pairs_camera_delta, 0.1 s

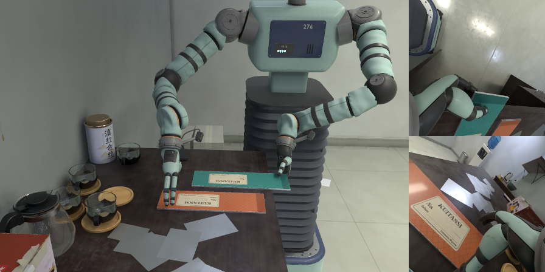R -83 151 983, 0 93 37, -7 37 -92, 81, tips 13 -19 99, 18 97 99, 3 98 101. L 229 126 1104, -41 42 -81, -3 -89 -45, 17, tips 13 -25 104, 18 -54 105, 4 -56 105. Camera 551, 0 -92 -39

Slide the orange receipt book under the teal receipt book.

R: position x=-1 y=+0 z=+0 rotation rx=+0.1 ry=+0.1 rz=+0.0 thumb thumb_x=+0 thumb_y=+0 thumb_z=+0 index index_x=+0 index_y=+0 index_z=+0 middle middle_x=+0 middle_y=+0 middle_z=+0 | L: position x=+0 y=+0 z=-1 rotation rx=+0.0 ry=+0.1 rz=+0.0 grip=-3 thumb thumb_x=+0 thumb_y=-3 thumb_z=-1 index index_x=+0 index_y=+0 index_z=+0 middle middle_x=+0 middle_y=+2 middle_z=+0
